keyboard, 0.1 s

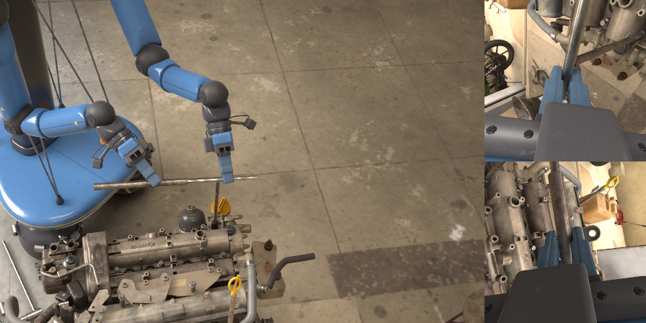R -117 1369 1118, 68 46 -58, 8 -83 -56, 18. L 73 1370 1141, 22 70 -68, -10 71 70, 10. Camera 2103, 6 75 66, 100 -8 0

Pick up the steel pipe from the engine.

R> d2 x18 L> x10
